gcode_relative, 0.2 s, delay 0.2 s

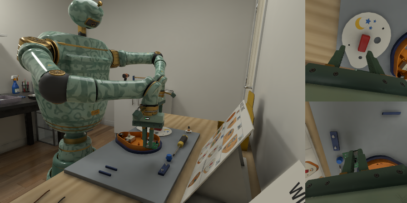R 526 -134 862, 0 0 -100, -97 -22 0, 11. L 407 248 862, 0 0 -100, 2 -100 0, 56. Base. Camera 795 -705 1150, -40 90 -19, 91 42 4

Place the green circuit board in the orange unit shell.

T1 G91 G1 X-8.0 Y14.5 Z1.6 A0.0 B0.0 C17.1 S0.0
